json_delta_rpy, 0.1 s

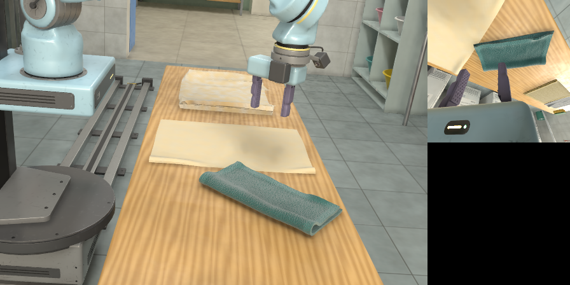R 595 -395 149, 0 -1 -100, 79 -61 0, 55. Camera 433 -1265 439, 4 92 -39, 100 -1 8

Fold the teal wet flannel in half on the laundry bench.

{"done": true}
